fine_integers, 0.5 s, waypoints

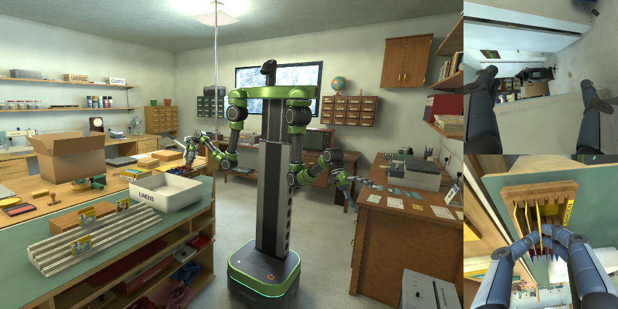R 172 -623 107, 36 10 -93, -8 99 7, 0, tips 0 -8 145, 12 7 147, -12 7 146. L 368 637 196, 55 78 -31, -18 -25 -95, 126, tips 0 75 145, 12 -74 147, -12 -74 147. Base. Camera 1473 765 587, -79 -58 -22, -60 80 1
17166,-62341,10696,-919,27677,1234,0,0,-832,14498,1152,712,14653,-1151,705,14600,36828,63652,19646,-18183,5736,-4163,12610,0,7517,14543,1151,-7407,14654,-1152,-7408,14654,0,0,0

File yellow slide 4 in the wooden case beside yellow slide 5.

18038,-62192,8665,-948,28743,874,0,0,-11,14137,1151,-72,14332,-1152,-61,14241,36832,63648,19648,-18189,5742,-4156,12610,0,7519,14542,1151,-7410,14652,-1151,-7410,14652,-23,-1,-1
